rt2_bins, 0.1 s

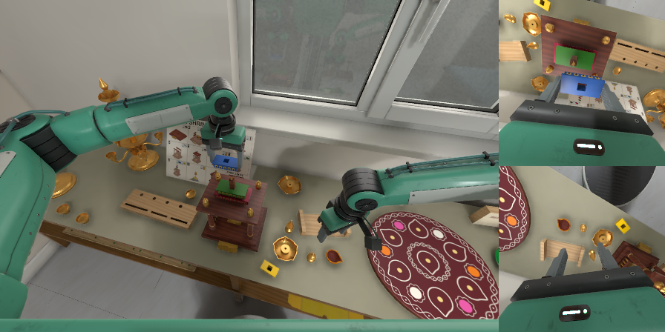R 390 -233 218, -1 2 -100, -36 93 2, 60. L 570 69 328, -1 1 -100, 25 97 1, 76. Base. Head 0 47. Camera 135 -2 774, 68 0 -73, 0 -100 0

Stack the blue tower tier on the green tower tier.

0 128 128 128 128 128 128 117 130 119 128 128 128 128 100 128 128 128 128 128
